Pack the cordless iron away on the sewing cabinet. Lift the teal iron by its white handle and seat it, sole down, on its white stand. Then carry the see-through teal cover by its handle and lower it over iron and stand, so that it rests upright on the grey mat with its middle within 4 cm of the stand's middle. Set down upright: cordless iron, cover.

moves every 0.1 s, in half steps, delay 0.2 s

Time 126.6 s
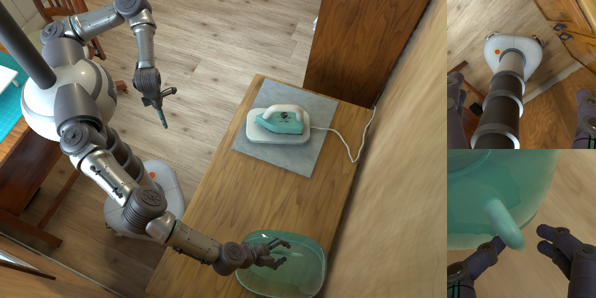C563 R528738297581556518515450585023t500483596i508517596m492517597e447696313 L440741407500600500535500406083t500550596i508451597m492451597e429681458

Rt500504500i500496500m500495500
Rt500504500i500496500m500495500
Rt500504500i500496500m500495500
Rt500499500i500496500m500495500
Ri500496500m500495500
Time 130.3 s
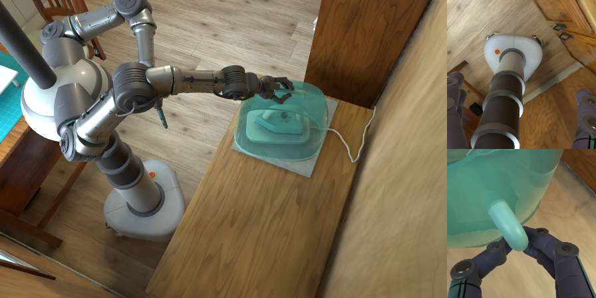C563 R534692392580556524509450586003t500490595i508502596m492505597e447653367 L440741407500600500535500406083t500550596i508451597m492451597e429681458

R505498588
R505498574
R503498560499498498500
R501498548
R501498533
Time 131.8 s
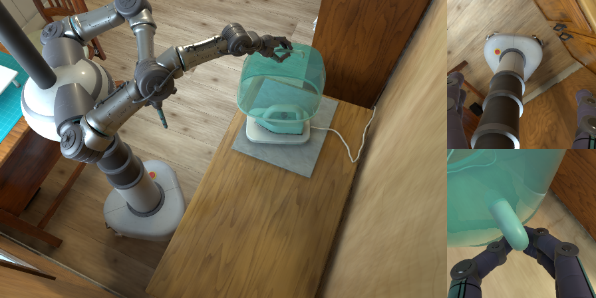C563 R536692422579555525507450586003t500490595i508502596m492505597e451672387 L440741407500600500535500406083t500550596i508451597m492451597e429681458

R501534502500498500500
R502544499
R504554499500498500500
R504564501
R504568501500498500500
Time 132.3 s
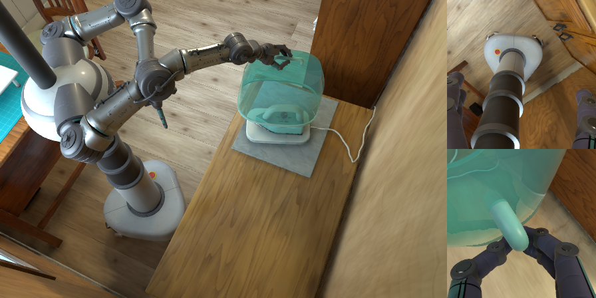C563 R536701422579555526506450586003t500490595i508502596m492505597e451674388 L440741407500600500535500406083t500550596i508451597m492451597e429681458

R504566501
R504558501500498500500
R502546501
R502536499
R502526499
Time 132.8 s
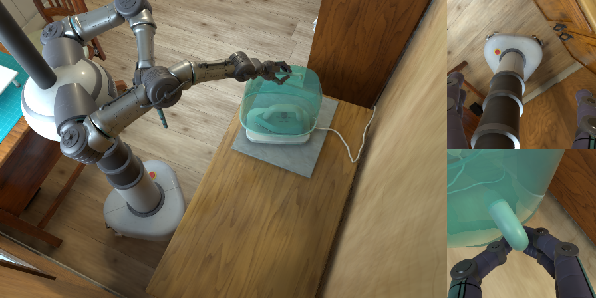C563 R538719422579555528505450586003t500490595i508502596m492505597e454683388 L440741407500600500535500406083t500550596i508451597m492451597e429681458

R500518500500498500500i500496498m500488494
R500508500
hold
hold
hold
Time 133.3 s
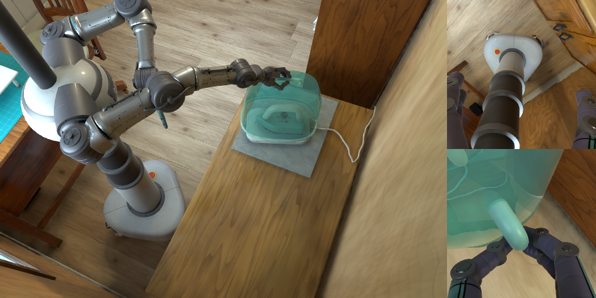C563 R538723422578555528504450587003t500490595i508502596m492505597e455687388 L440741407500600500535500406083t500550596i508451597m492451597e429681458

R499502496
R498508494
R498514494
R498520494
R496524495
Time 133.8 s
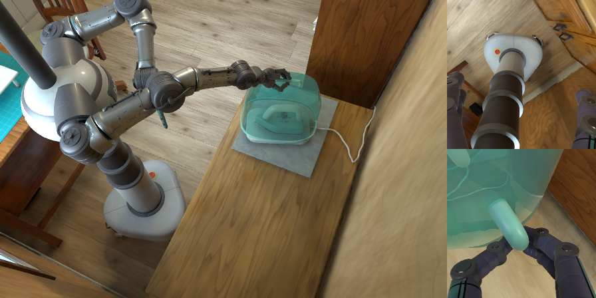C563 R538725422578555528504450586003t500490595i508503596m492505597e455687388 L440741407500600500535500406083t500550596i508451597m492451597e429681458

R494526495
R491526496
R487522499
R484518503500502500500
R483514505
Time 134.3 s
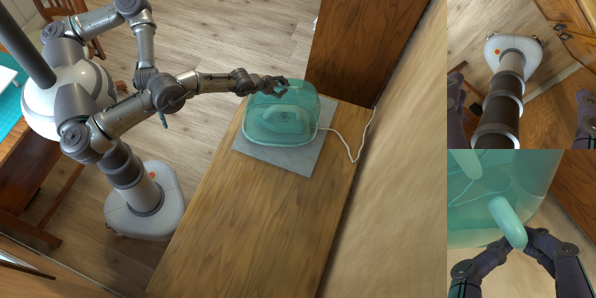C563 R537732420578555528504450587003t500490595i508503596m492505597e455688388 L440741407500600500535500406083t500550596i508451597m492451597e429681458

R483510505
R486506502
R488502501
R490502503
hold
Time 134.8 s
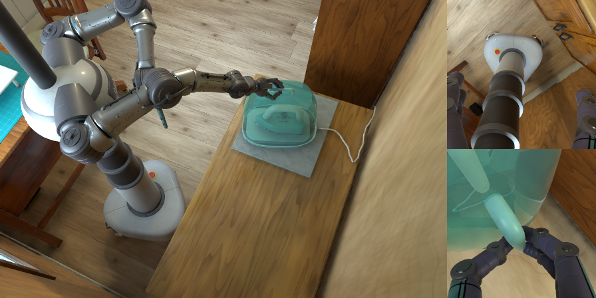C563 R533735421579555528505450586003t500490596i508503596m492505597e453686390 L440741407500600500535500406083t500550596i508451597m492451597e429681458

hold
hold
R500498500
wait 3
Rt500507497i500498499m500492496
Rt500501500i500499500m500499500
Rt500499500i500501500m500501500
hold
Rt500499500i500501500m500501500
Ri500501500m500501500
